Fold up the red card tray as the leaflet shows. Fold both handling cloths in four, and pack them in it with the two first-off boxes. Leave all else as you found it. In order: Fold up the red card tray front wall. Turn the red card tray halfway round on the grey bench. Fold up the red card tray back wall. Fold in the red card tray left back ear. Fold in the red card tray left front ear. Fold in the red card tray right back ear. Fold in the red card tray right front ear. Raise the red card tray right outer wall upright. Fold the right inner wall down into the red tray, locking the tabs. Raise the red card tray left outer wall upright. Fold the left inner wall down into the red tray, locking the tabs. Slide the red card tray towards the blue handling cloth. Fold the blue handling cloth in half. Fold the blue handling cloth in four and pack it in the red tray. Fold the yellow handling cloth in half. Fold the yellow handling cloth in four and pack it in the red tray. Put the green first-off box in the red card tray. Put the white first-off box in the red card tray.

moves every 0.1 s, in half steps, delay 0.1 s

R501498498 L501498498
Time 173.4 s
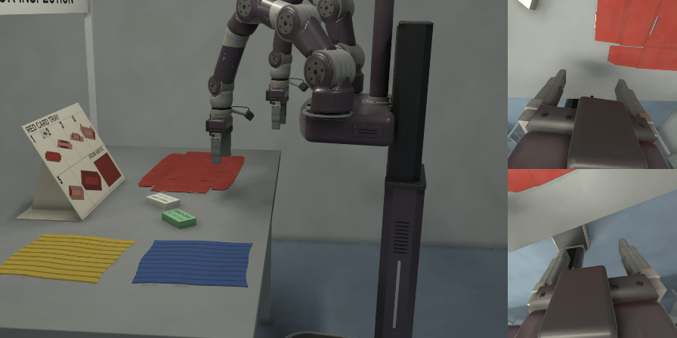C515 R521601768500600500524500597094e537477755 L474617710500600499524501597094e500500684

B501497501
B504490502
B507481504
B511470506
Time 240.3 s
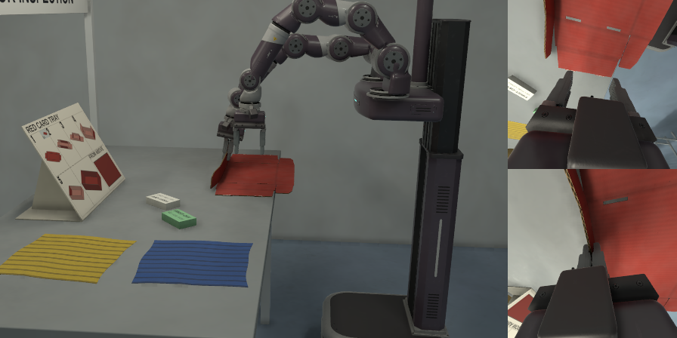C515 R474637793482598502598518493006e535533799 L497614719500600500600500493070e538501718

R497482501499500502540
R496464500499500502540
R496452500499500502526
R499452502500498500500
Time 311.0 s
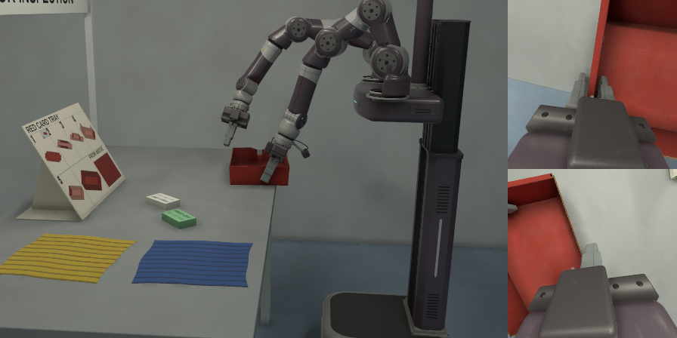C515 R474621782466584458406471518000e539519806 L509642737457590488504515599026e560526733

R507516688525524518500
R531520697531524510500
R559524703535526501500
R584528706535536490500
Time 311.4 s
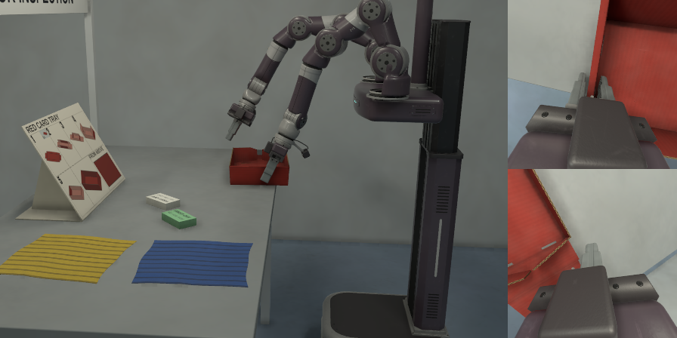C515 R477625823452585481414457527000e543519824 L509642737457590488504515599026e560526733

R598526690530554478500
R608522659519570469500
R623522622508576462500e492480551
R634522581497572459500e508492541
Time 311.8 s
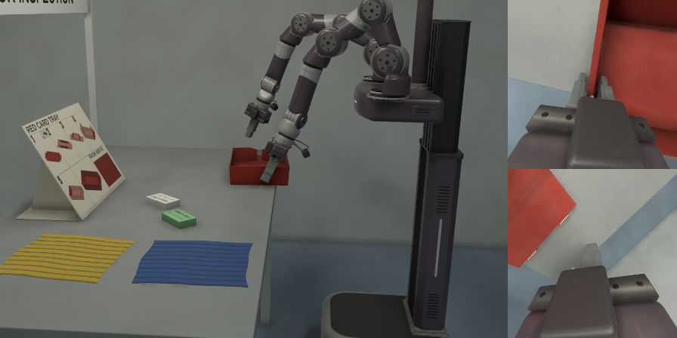C515 R497630861466593512423464553000e548516839 L509642737457589488504515599026e560526733

R659524552483578450500e518500541
R666520516468580450500e525502547
R627506477460566462500e523500537
R585496458460552473500e522500530
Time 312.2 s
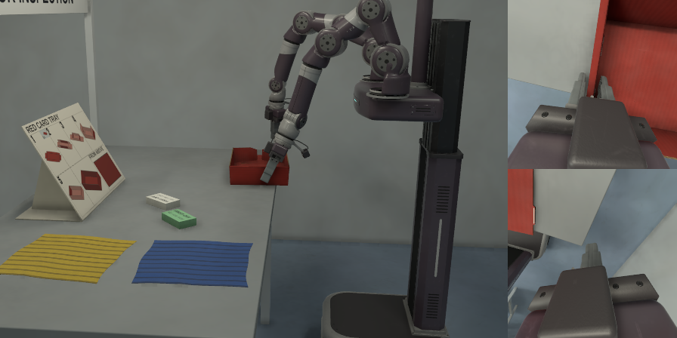C515 R525634869500600508453493588000e551514848 L509642737457589488504515599026e560526733

R561488444458546481500e521502525 Le497500501
R538482440459542488500
R521478444460536495500
R507476451462532500500
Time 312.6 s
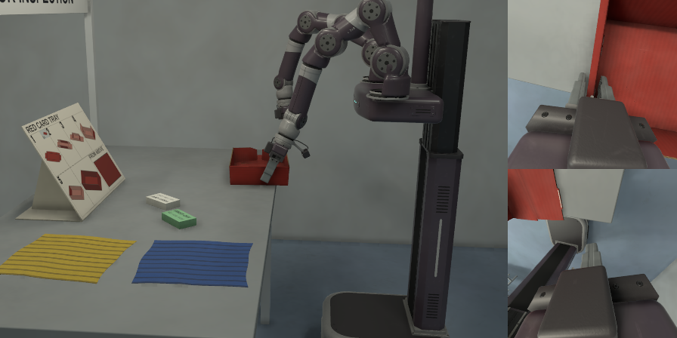C515 R537632859510597476484525596000e556514853 L509642737457590488504515599026e560526734

R498476457468528503500
R491476467474522504500
R490480474479516503500
R492486483485510504500
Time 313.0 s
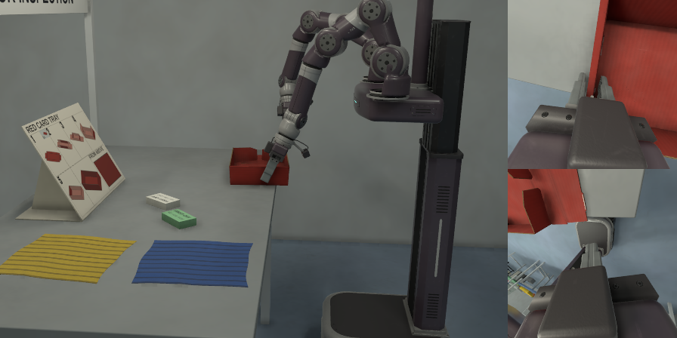C515 R536627851501589455501545589000e559513857 L509642737457589488504515599026e560526734

R496490489492506503500
hold
hold
hold
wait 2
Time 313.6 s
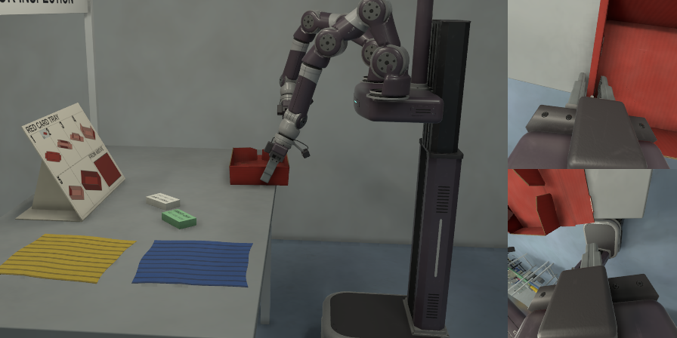C515 R535626849498587450504550587000e560513858 L509642737457589488504515599026e560526734

R500498496
hold
hold
hold
L501480498500500496540
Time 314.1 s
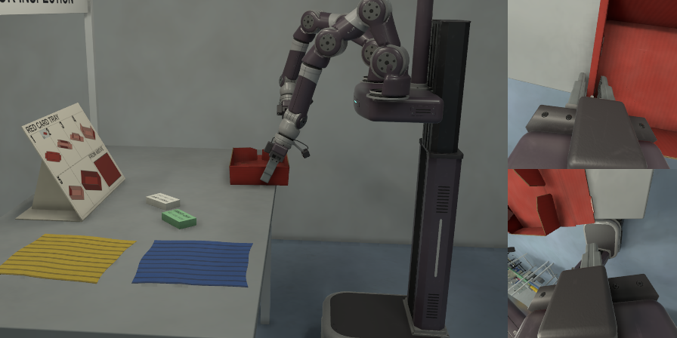C515 R535626849498587450504550587000e560514858 L509642737457589488504515599026e560526734

L501462498499500493540
L501454498500500491523
L500456500500502487500
L499458502499506484500
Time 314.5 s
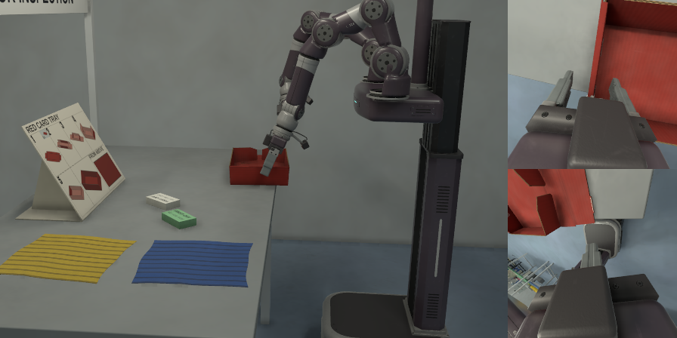C515 R535626849498587450504550587000e560514858 L509634737462592488505515599070e558519734

L497462503498512481500
L495464506498516479500
L495466506497520477500
L496474509498522479500
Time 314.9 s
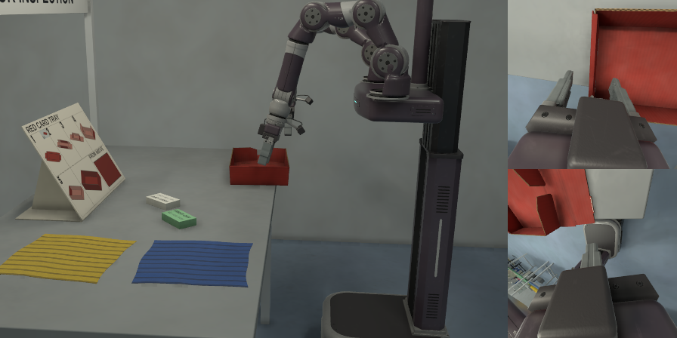C515 R535626849498587450504550587000e560514858 L508626738474596489517515597070e548507736

L494480513501524483500
L494490517503528488500
L495496522504532491500
L494498523503534493500
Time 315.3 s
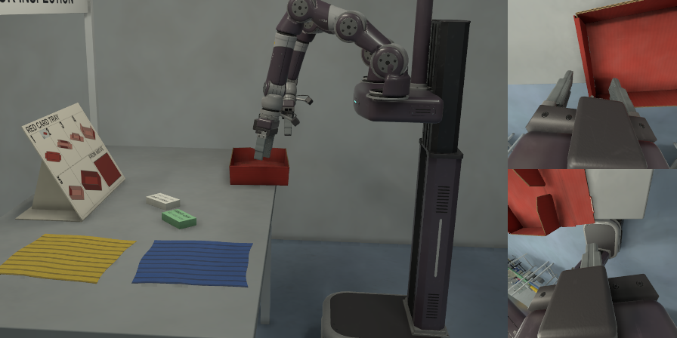C515 R535626849498587450504550587000e560513858 L507623742485599494537511592070e538501738

L494500523503536493500
L493500525505536494500
L495500526505536494500
L496498524506536492500
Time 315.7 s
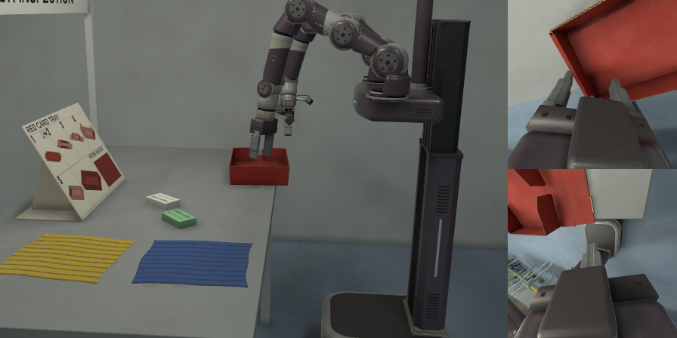C515 R535626849498587450504550587000e560513858 L505624747490599500559506580070e536501739

L496498524506536492500
L495500526506536492500
L497502525505536494500
L498508523506534496500
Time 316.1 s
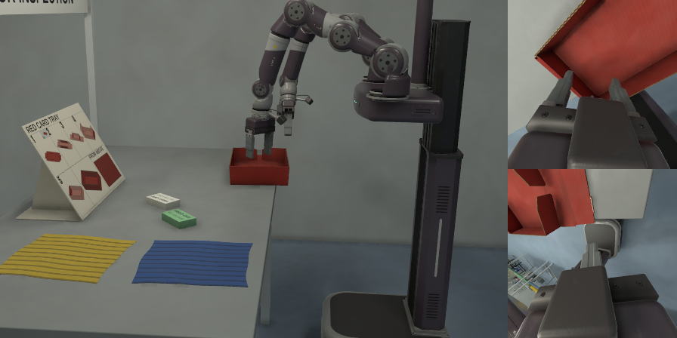C515 R535626849498587450504550587000e560513858 L504624753497600505579499562070e535504740

L496514523507534499500
L497520521508534501500
L497524521511532505500
L499526522510532507500
